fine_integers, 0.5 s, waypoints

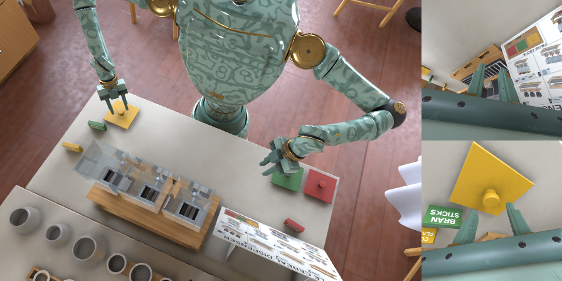R 309 -373 58, 30 29 -91, -71 70 0, 50. L 394 265 259, 24 -34 -91, 82 57 0, 24. Base. Camera 790 166 1153, -42 -10 -90, -38 92 7
30920,-37309,5838,-10572,25208,2253,4969,39445,26453,25873,12715,24360,-2728,2369,0,0,0

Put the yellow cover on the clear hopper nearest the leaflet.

30884,-37320,2703,-10604,25193,2238,4969,39472,26457,25855,12786,24361,-2744,2369,-6,-12,2
